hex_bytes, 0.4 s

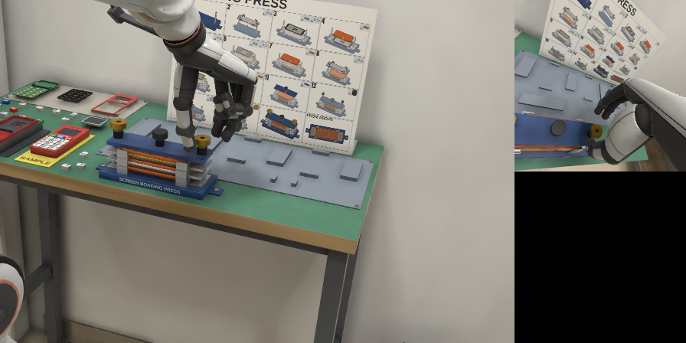R -52 421 1020, 1 100 0, 64 0 77, 58, tips 21 27 177, 33 106 178, 9 106 178, -14 57 94, -30 56 84. Base. Camera 523, 4 43 90, 100 -9 0

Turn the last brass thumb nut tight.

80B7857FC8088105DBBA780186D8017FF77280A800793801800800800800800800800800800
